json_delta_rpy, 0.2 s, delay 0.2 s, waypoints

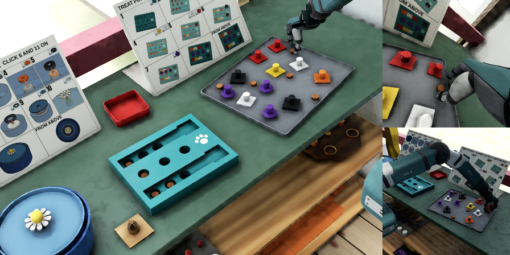R 741 -212 846, 2 6 -100, 91 -41 -1, 18, tips 15 24 124, 15 70 125, 6 44 74. Camera -222 764 1785, 63 -36 -68, -57 -82 -9

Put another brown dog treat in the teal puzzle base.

{"arm": {"position": {"x": -0.2, "y": 1.4, "z": -8.1}, "rotation": {"roll": 0.0, "pitch": -0.5, "yaw": 0.2}, "grip": 0.13, "thumb": {"thumb_x": 1.0, "thumb_y": 5.0, "thumb_z": 0.0}, "index": {"index_x": 0.0, "index_y": -4.1, "index_z": -0.1}, "middle": {"middle_x": -0.1, "middle_y": 0.2, "middle_z": -0.9}}}
